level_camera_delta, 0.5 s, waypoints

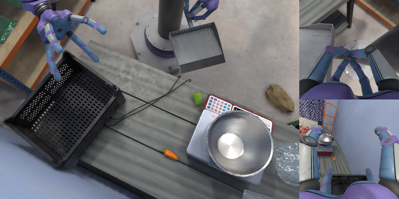R -235 750 381, 63 7 -77, -73 40 -56, 195, tips 0 -110 179, 109 0 179, 0 109 179, -109 0 179. L 197 1134 801, -63 76 -18, -73 -49 48, 20, tips 0 17 173, 15 6 173, -9 -23 176, -24 -8 175. Camera 1239, -1 96 29, 100 1 0

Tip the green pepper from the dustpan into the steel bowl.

R500500500 L444477426507480502485t500487493i481494486m510530480r526508484
